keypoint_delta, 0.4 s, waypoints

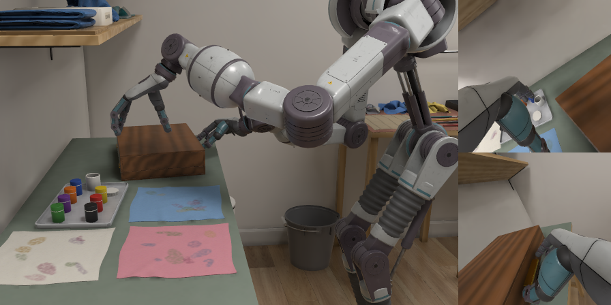R -101 499 1782, -80 57 -20, -24 0 97, 51, tips 21 12 153, 21 111 156, 8 54 92. L -255 365 1471, 0 100 0, 99 0 11, 119, tips 22 14 152, 30 -130 154, 6 -130 154. Base. Camera 553, 0 29 96, 100 0 0

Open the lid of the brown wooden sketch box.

R500500500502500495499500505t500496500i500500499m500500501 L500500500 B500500500
